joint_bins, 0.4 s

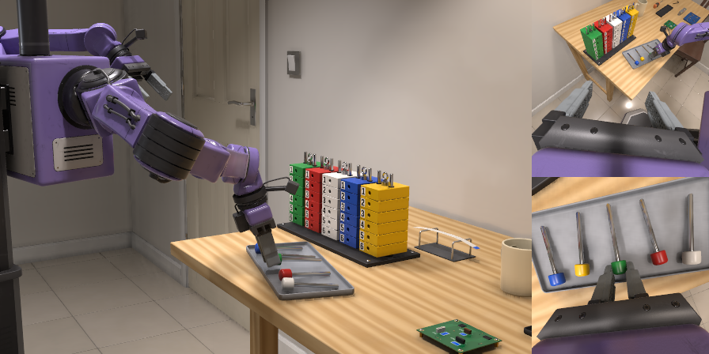R joints 112 110 42 137 -109 -83 -87, 343 -405 34, 26 -16 -95, -52 -86 0, 23. L joints 136 66 67 137 104 48 -15, 389 55 342, 28 -70 -66, -93 -36 -2, 94. Torso joints 754. Camera -651 -1411 484, 68 70 -19, 72 -70 0

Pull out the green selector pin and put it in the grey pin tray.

127 125 124 125 123 134 129 1 128 128 128 128 128 128 128 255 128
